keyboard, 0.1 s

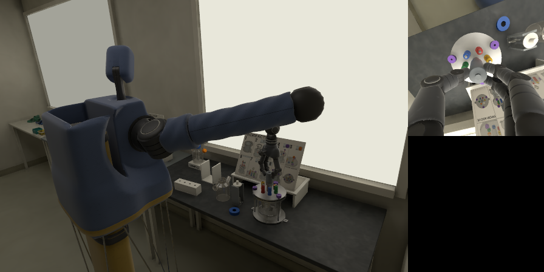R 317 684 1291, -2 100 2, -48 -3 88, 25, tips 0 -23 175, 15 25 178, -15 25 178. Base. Camera 954, -2 33 95, 100 6 0

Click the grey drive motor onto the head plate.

> d1 f1 x15
